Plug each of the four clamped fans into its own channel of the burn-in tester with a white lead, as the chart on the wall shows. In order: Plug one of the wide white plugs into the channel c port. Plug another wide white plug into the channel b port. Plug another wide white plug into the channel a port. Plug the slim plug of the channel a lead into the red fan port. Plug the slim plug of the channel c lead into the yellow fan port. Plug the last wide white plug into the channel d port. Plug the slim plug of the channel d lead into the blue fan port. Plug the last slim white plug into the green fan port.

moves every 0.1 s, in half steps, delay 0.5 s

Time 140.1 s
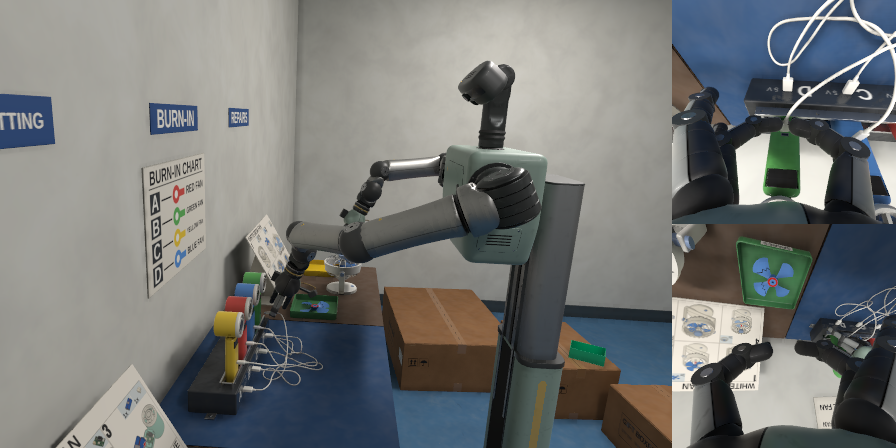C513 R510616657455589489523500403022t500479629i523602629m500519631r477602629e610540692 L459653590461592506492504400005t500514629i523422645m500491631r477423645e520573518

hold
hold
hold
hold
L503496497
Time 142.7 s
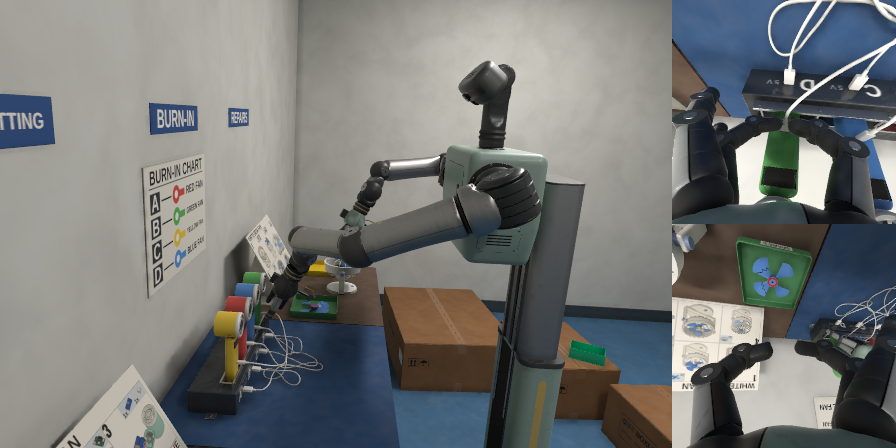C513 R510616656455589489523500403022t500479629i523602629m500519631r477602629e610540692 L456653590455589510492507401005t500514629i523422645m500490632r477423645e519575514

Lt500485490m500523483
Lt500483489m500525481
hold
hold
L497502497
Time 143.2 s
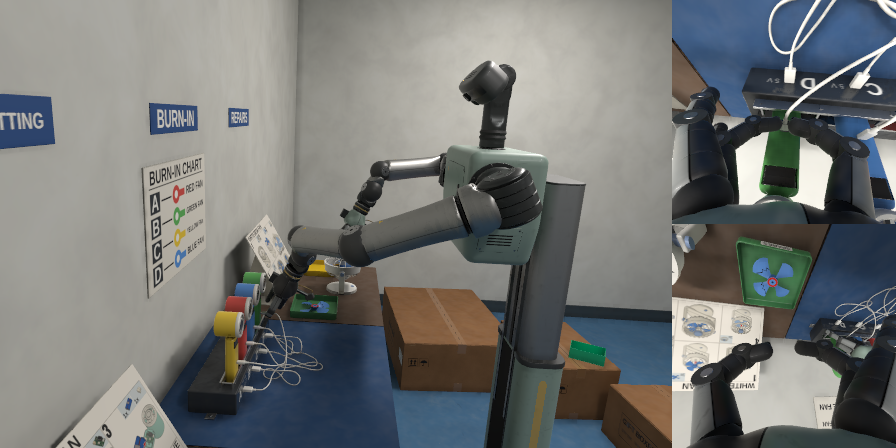C513 R510616656455589489523500403022t500479629i523602629m500519631r477602629e610540692 L456653590455589510492507401005t500514629i523422645m500490631r477423645e519574514

hold
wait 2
L495500496
hold
L494500498
hold
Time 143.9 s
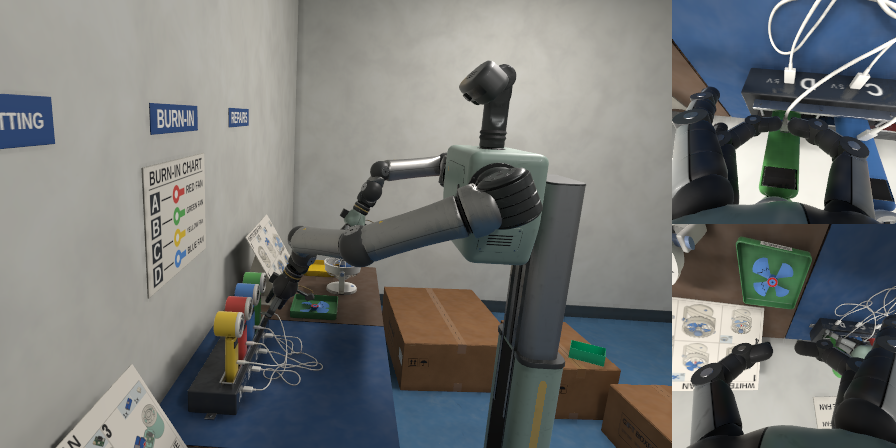C513 R510616656455589489523500403022t500479629i523602629m500519631r477602629e610540692 L456654590455589510492507401005t500513629i523422645m500490632r477423645e519574514

hold
L494498498500500500500
hold
hold
L493500496502500501500
L493500496503500500500
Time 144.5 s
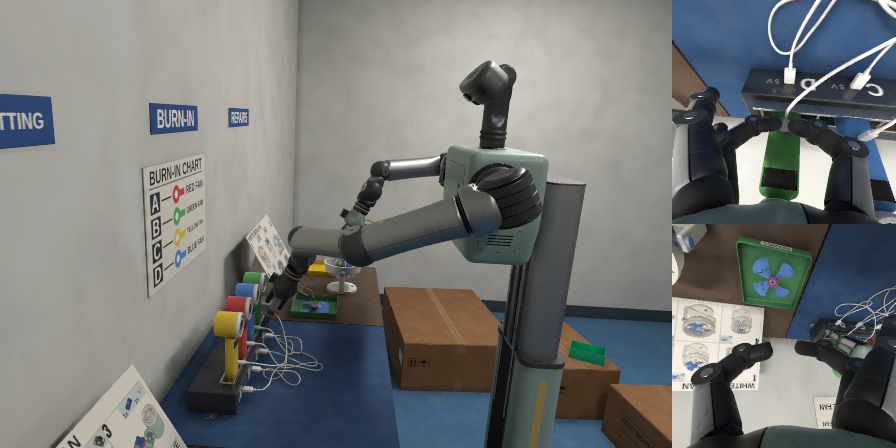C513 R510616656455589489523500403022t500479629i523602629m500519631r477602629e610540692 L456654590455589510492507401005t500513629i523422645m500490632r477423645e520574515

L490498497503500500500
L490498497504500501500
L488498498502498501500
L487498497
L484498497
L484498497500500500500
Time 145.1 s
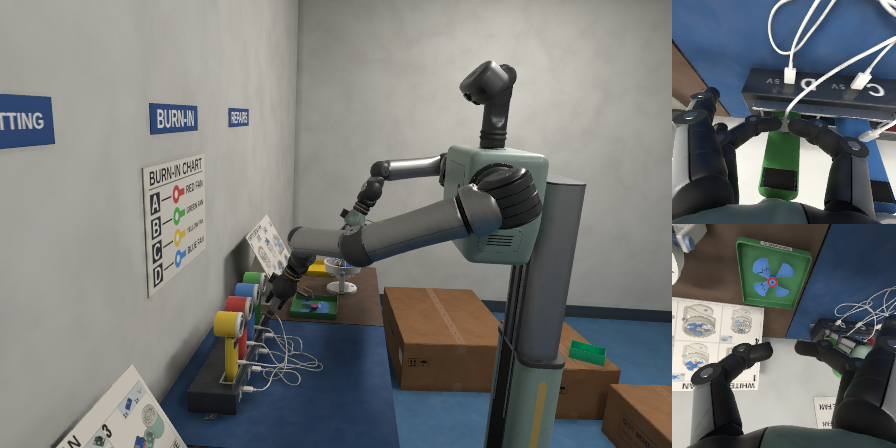C513 R510616656455589489523500403022t500479629i523602629m500519631r477602629e610540692 L455654590455589511491507401005t500513629i523422645m500490632r477423645e519574514

hold
hold
hold
hold
L493500496t500491495m500515492
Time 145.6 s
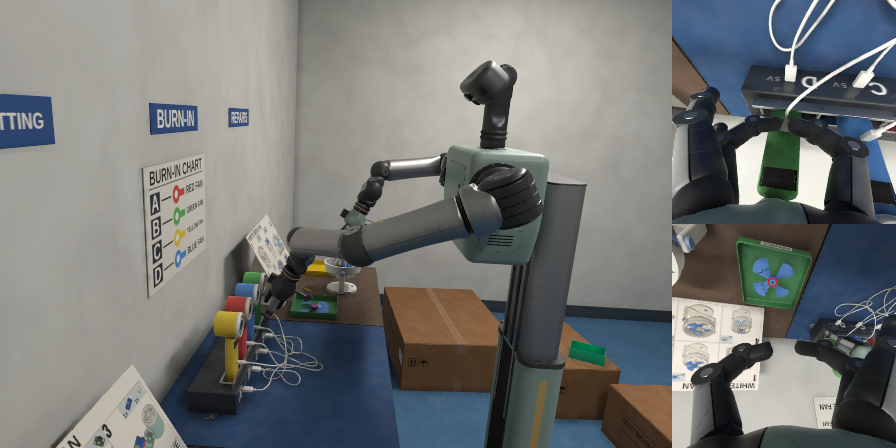C513 R510616657455589489523500403022t500479629i523602629m500519631r477602629e610540692 L454654590455589511492508401005t500513629i523422645m500490632r477423645e519574514

L497500495t500499500m500501500
L499500494t500501500m500499500
L502500494
L511496493t500502500m500499500
L520488491t500502500m500498500
L535476490499502502500t500505500i500498499m500494500r500498499
L550466487497502500500t500508500i500487493m500491500r500488494
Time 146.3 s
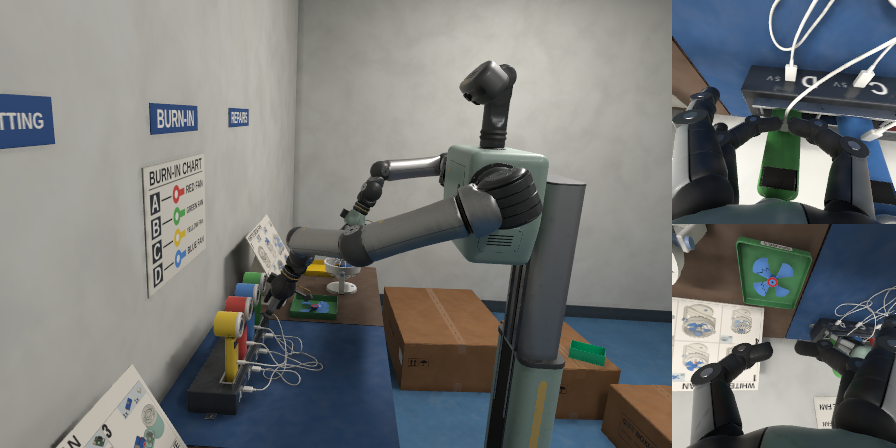C513 R510616657455589489523500403022t500479629i523602629m500519631r477602629e610540692 L454654590455589511491508401006t500514629i523422645m500490632r477423645e519574514

L565458481498502499500t500510500i500484491m500490499r500486492
L573454477498504499500t500511500i500484490m500489499r500486492
L579452470496504499500t500512500i500487491m500489499r500487491e497506479
L581448468494506501500t500512503i500491493m500489501r500490492e477464484
L579448467494506501500t500508502i500494495r500492494e454404483
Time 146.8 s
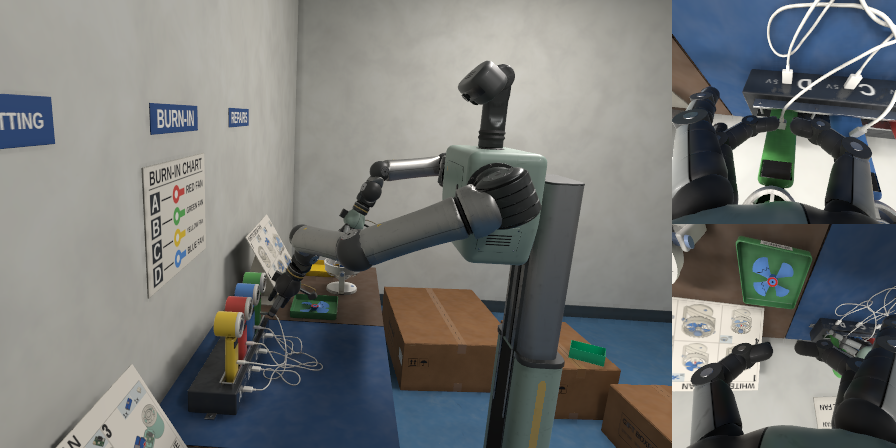C513 R510616656455589489523500403022t500479629i523602629m500519631r477602629e610540692 L459650589454588511491507401013t500517629i523421645m500486632r477422645e519575510

L574454460494504498500t500504501r500495496e452374489
L575458453494504498500i500498498e463370495
L576460451494506498500e477384499
L567462457494506498500r500498498e489408504
L555468462494504498500e495426506
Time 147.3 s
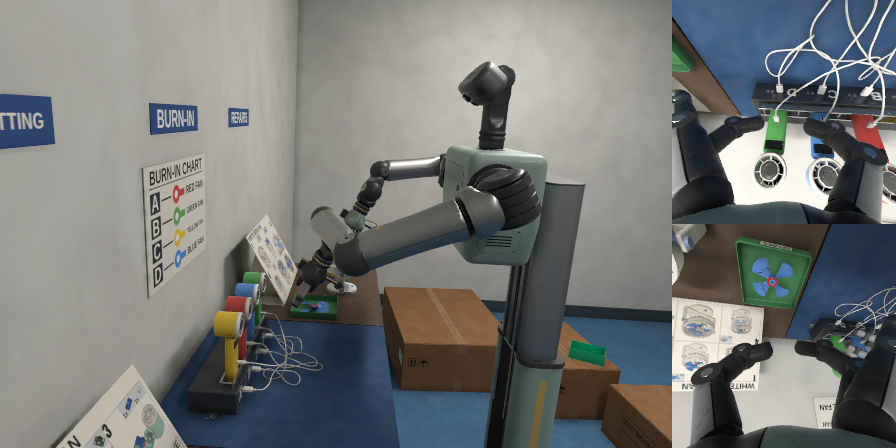C513 R510616656455589489523500403022t500479629i523602629m500519631r477602629e610541692 L479638582454588512486506401044t500532630i523400632m500470631r477402632e516575501

L538478472494502498500r500497497e497444510
L525486482e500462510
L515492491498502499500e501478506
hold
hold
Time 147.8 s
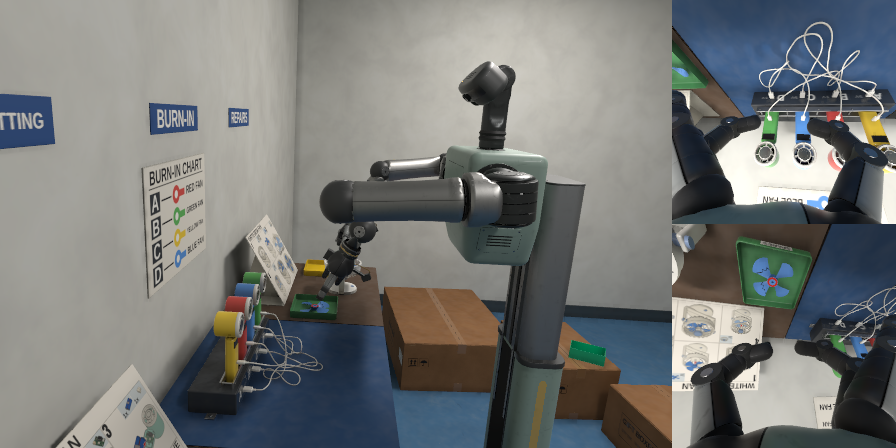C513 R510616656455589489523500403022t500479629i523602629m500519631r477602629e610541692 L498627571454588511480502402049t500534630i523398629m500468632r477399631e508545498

hold
hold
hold
hold
hold
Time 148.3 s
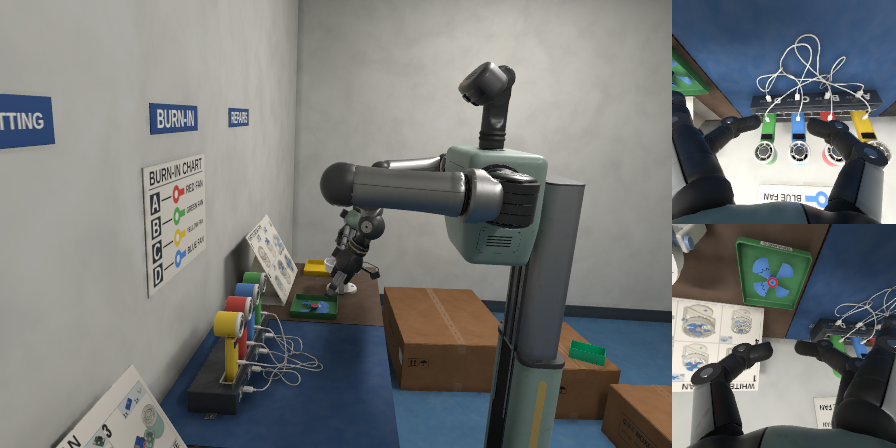C513 R510617656455589489523500403022t500479629i523602629m500519631r477602629e610541692 L503624568455589510479500402049t500534630i523398629m500468632r477400631e508536499

hold
hold
hold
hold
hold
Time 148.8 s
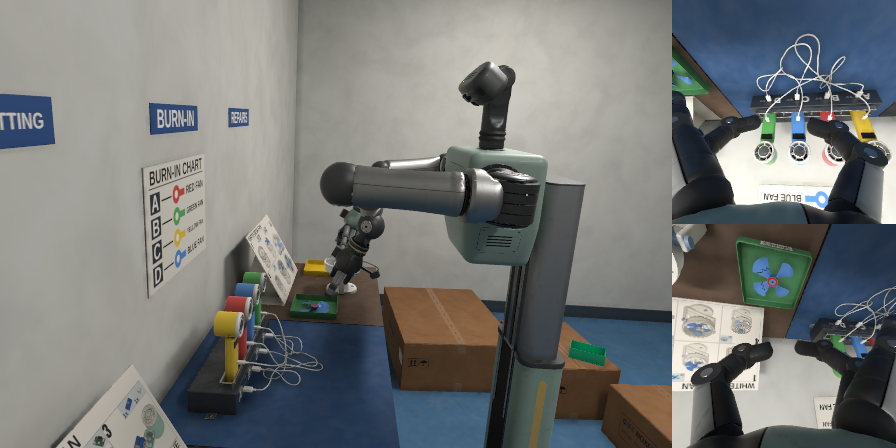C513 R510616656455589489523500403022t500479629i523602629m500519631r477602629e610541692 L503624568455589509479500402049t500534630i523398629m500468632r477400631e508536499

hold
hold
hold
hold
hold
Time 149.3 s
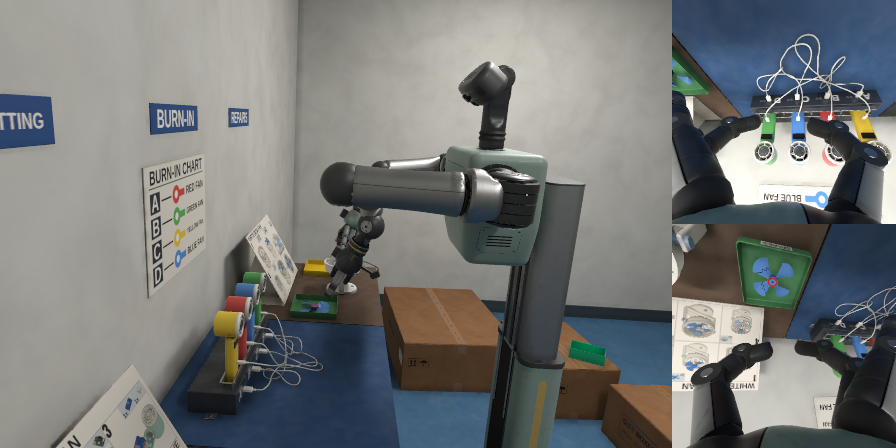C513 R510616656455589489523500403022t500479629i523602629m500519631r477602629e610541692 L503624568455589509479500402049t500534630i523398629m500468632r477400631e508536499

done
